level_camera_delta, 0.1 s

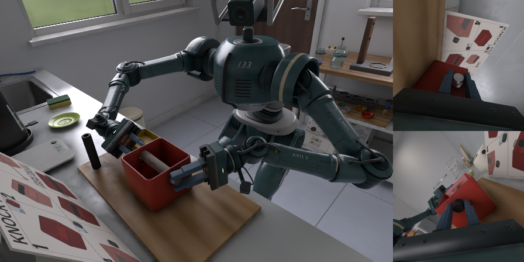R -185 418 578, 69 2 -73, -63 51 -58, 28. L -73 418 454, -92 8 -39, -5 -100 -7, 26. Base. Camera 512, -4 53 85, 100 7 0

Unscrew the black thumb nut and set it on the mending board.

R501499500482500519493 L500501500513500486488 B500500500
